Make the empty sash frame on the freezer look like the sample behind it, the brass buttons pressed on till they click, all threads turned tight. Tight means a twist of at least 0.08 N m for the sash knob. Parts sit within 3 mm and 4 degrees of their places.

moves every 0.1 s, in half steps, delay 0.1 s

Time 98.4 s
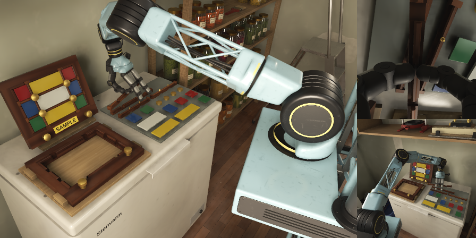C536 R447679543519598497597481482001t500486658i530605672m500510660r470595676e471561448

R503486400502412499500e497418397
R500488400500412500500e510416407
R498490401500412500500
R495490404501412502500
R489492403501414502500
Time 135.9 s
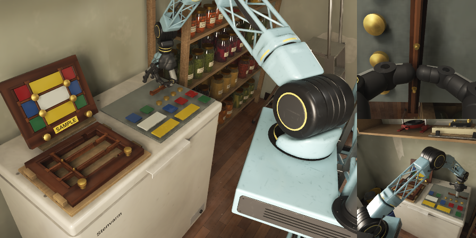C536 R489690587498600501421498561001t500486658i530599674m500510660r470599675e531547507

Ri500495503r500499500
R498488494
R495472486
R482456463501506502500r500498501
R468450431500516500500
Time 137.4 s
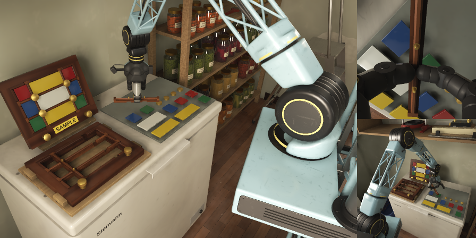C536 R459676524497600502497497600001t500486658i530595676m500510660r470596676e505519462

R439502376498556501500
R441502379498554501500
R441504379500554500500
R443508380501554502500
R441512382501548502500
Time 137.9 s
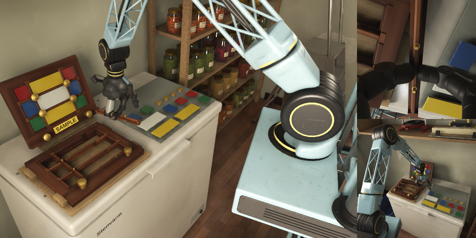C536 R444677494497600504544498590001t500486658i530595676m500510660r470596676e493517436

R446518388501538502500
R453522400500526500500
R466528428500514500500
R479526458
R492516483
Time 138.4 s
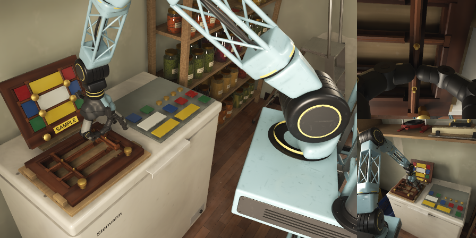C536 R433682472497600505562498579001t500486658i530595676m500510660r470596676e485522419

hold
hold
Rt500507496m500491496r500499500
hold
R500504500
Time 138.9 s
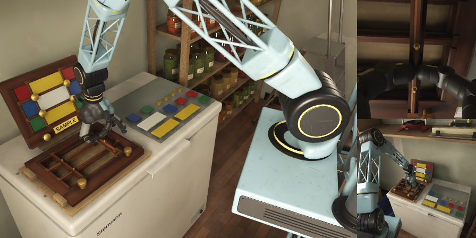C536 R433683471497600505561498579000t500486658i530595676m500510661r470595676e485522419

R503508500501500502500
R503512500
R503510500
R500510500
R498510501
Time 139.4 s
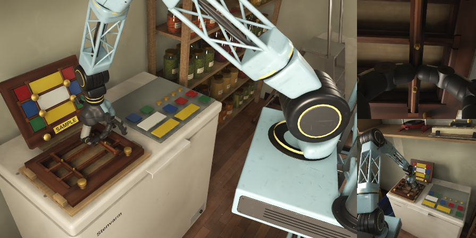C536 R433686471496600505561498579000t500486658i530595676m500510661r470595676e484523420

R498510501
R500510500
R503508498
R505504496
R503504498500500497500
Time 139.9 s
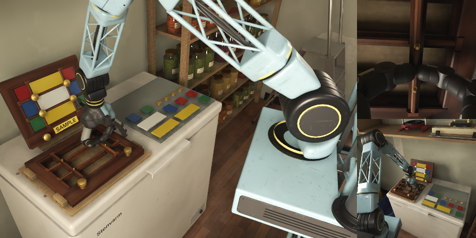C536 R434688471496600505561498579000t500486658i530595676m500510661r470596676e484524420

R499506498504500492500
R496512498508502487500
R498512497511502484500
R497512500512500483500
R498512501512500483500
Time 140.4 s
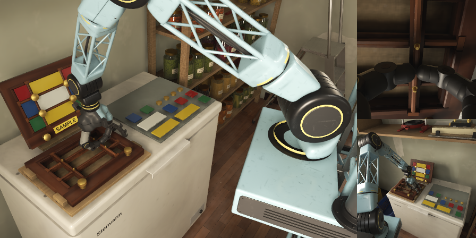C536 R433690471507599512561487578000t500486658i530595676m500510661r470596676e478531409

R498512501514500485500
R500512500513500488500
hold
hold
R501504502
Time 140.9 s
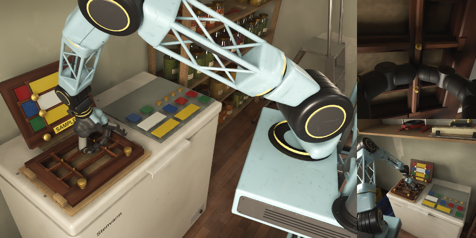C536 R433692471515597519560476577000t500487658i530595676m500510662r470596676e473538400

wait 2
Rt500503498m500494496
R501502502t500501500m500499500
R501500502t500499500m500501500
R501496502
R504482505t500498500m500502500
